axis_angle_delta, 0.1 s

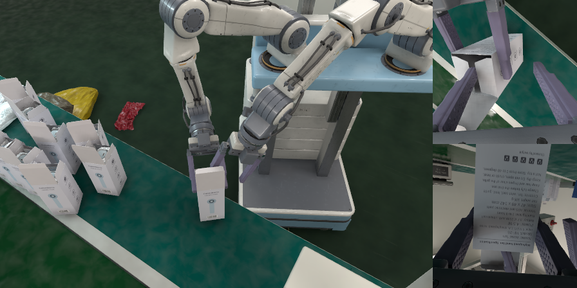R 668 -379 139, 96 19 -23, -19 98 0, 67. L 652 -336 162, 7 -37 -93, -18 91 -37, 80. Camera 1132 -330 819, -67 -4 -74, -5 100 -1

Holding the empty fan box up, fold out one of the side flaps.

right position: 0.0 0.0 0.0; rotation: -0.08 -0.39 -0.92 0.1; gripper: 6.5
left position: -0.1 0.2 0.3; rotation: 0.72 0.66 -0.23 0.2
